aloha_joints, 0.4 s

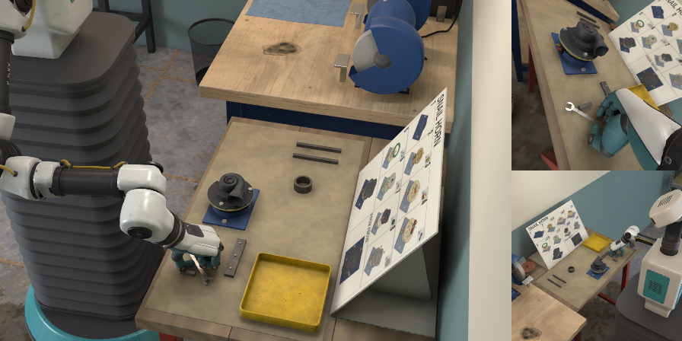R joints -2 44 96 63 -62 -36, 414 -403 -2, -2 -2 -100, 81 58 -3, 6, tips 17 32 106, 18 62 108, 6 43 74, -10 40 66, -22 39 60. Torso joints 415. Base. Camera 683 -1252 1010, -13 75 -65, 98 17 0
[-0.032, 0.771, 1.680, 1.106, -1.090, -0.620, 0.06, 0.017, 0.032, 0.106, 0.018, 0.062, 0.108, 0.006, 0.043, 0.074, -0.010, 0.040, 0.066, -0.022, 0.039, 0.060, 0.415, 0.000, 0.000, 0.000]

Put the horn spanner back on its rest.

[-0.029, 0.767, 1.677, 1.102, -1.091, -0.623, 0.00, 0.017, 0.037, 0.106, 0.018, 0.057, 0.108, 0.006, 0.044, 0.075, -0.010, 0.041, 0.066, -0.021, 0.039, 0.060, 0.415, 0.000, 0.000, 0.000]
